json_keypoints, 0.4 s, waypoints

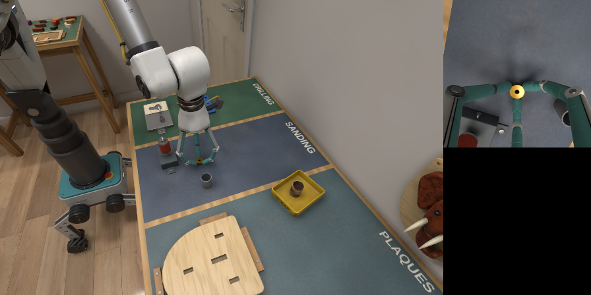R 501 -458 15, -1 0 -100, -18 -98 0, 19, tips 0 -16 199, 14 8 200, -13 8 200. Base. Camera 431 -893 534, 21 65 -73, 94 -33 -2
{"arm": {"points": [501.6, -458.6, 134.7, 504.4, -439.2, 14.7, 497.3, -477.5, 14.6], "thumb": [0.0, -16.3, 199.1], "index": [13.7, 8.3, 199.6], "middle": [-13.3, 7.6, 199.5]}, "base": [0.0, 0.0, 0.000]}

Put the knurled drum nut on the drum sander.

{"arm": {"points": [500.9, -458.0, 184.5, 503.0, -445.6, 64.5, 498.3, -469.6, 64.5], "thumb": [0.0, -10.6, 197.5], "index": [4.6, 3.2, 196.2], "middle": [-5.4, 3.5, 196.8]}, "base": [0.0, 0.1, 0.000]}
